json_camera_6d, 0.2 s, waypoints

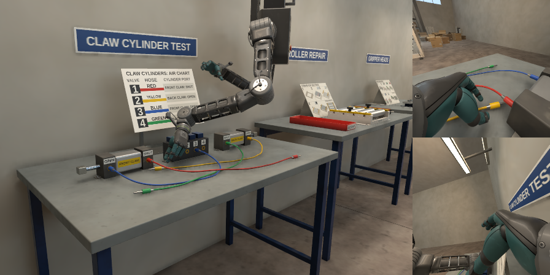R 43 -355 1719, 11 60 -80, -71 -51 -48, 96, tips 15 -12 123, 21 106 124, 4 106 125, -13 107 122. L -163 88 1324, -51 86 -2, -34 -19 92, 16, tips 15 -25 124, 15 -69 126, 6 -44 74, -10 -40 66. Base. Camera 413, 1 -98 -21
{"right": {"position": [0.043, -0.355, 1.719], "rotation": [0.695, -0.617, -0.371, -0.712, -0.513, -0.480], "gripper": 0.096, "thumb": [0.015, -0.012, 0.123], "index": [0.021, 0.106, 0.124], "middle": [0.004, 0.106, 0.125], "ring": [-0.013, 0.107, 0.122]}, "left": {"position": [-0.163, 0.088, 1.324], "rotation": [-0.787, -0.477, -0.391, -0.345, -0.185, 0.920], "gripper": 0.016, "thumb": [0.015, -0.025, 0.124], "index": [0.015, -0.069, 0.126], "middle": [0.006, -0.044, 0.074], "ring": [-0.010, -0.040, 0.066]}, "base": [0.000, 0.000, 0.000]}

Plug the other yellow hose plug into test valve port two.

{"right": {"position": [0.043, -0.355, 1.719], "rotation": [0.694, -0.617, -0.370, -0.712, -0.513, -0.479], "gripper": 0.096, "thumb": [0.015, -0.012, 0.123], "index": [0.021, 0.106, 0.124], "middle": [0.004, 0.106, 0.125], "ring": [-0.013, 0.107, 0.122]}, "left": {"position": [-0.167, 0.092, 1.324], "rotation": [-0.783, -0.467, -0.412, -0.359, -0.203, 0.911], "gripper": 0.016, "thumb": [0.015, -0.025, 0.124], "index": [0.015, -0.069, 0.125], "middle": [0.006, -0.044, 0.074], "ring": [-0.010, -0.040, 0.066]}, "base": [0.000, 0.000, 0.000]}
